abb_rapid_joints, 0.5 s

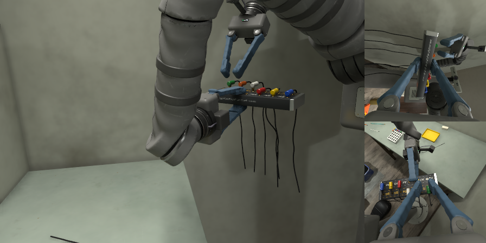R joints 158 -15 -130 102 33 37 -90, 328 271 316, -9 64 -77, 99 14 0, 18. L joints -19 125 -44 121 -112 -107 143, 280 308 255, 13 -99 10, -1 10 99, 24. Camera -161 899 417, 71 -65 -28, -69 -73 -5
T_ROB_R: MoveAbsJ [157.6,-14.7,-129.9,101.6,32.6,37.1,-90.5], vmax, fine, tool0;
T_ROB_R: g_MoveTo 18.1;
T_ROB_L: MoveAbsJ [-18.8,124.8,-43.6,121.2,-112.5,-106.7,142.8], vmax, fine, tool0;
T_ROB_L: g_MoveTo 24.0;

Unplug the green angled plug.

T_ROB_L: MoveAbsJ [-27.1,122.6,-25.3,114.2,-111.6,-99.2,149.0], vmax, fine, tool0;
T_ROB_L: g_MoveTo 0.0;
